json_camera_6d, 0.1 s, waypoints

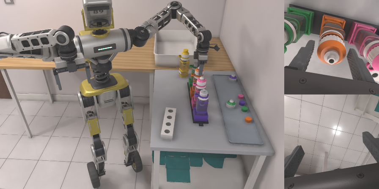R -282 -47 1001, 2 81 58, 92 -25 32, 110. L 341 -146 1418, 2 81 58, -8 58 -81, 62. Base. Camera 903, -2 -81 -58
{"right": {"position": [-0.282, -0.047, 1.001], "rotation": [-0.402, -0.525, 0.750, 0.916, -0.247, 0.317], "gripper": 0.110}, "left": {"position": [0.341, -0.146, 1.418], "rotation": [0.997, 0.030, -0.073, -0.077, 0.582, -0.810], "gripper": 0.062}, "base": [0.000, 0.000, 0.000]}

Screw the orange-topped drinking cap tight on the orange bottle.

{"right": {"position": [-0.282, -0.047, 1.001], "rotation": [-0.402, -0.525, 0.750, 0.916, -0.247, 0.317], "gripper": 0.110}, "left": {"position": [0.341, -0.146, 1.417], "rotation": [0.775, -0.377, 0.507, 0.631, 0.443, -0.637], "gripper": 0.062}, "base": [0.000, 0.000, 0.000]}
